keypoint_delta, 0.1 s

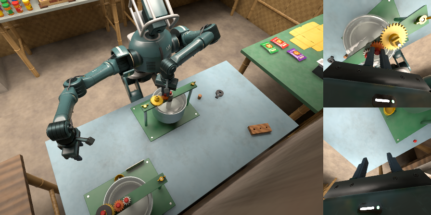R -324 779 269, -1 100 0, 17 0 -99, 55. L 58 796 614, 0 100 0, -96 0 28, 17. Base. Camera 1061, 4 84 55, 100 -5 0

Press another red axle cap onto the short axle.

R500500500500500505501500496 L500506500516499496484499505
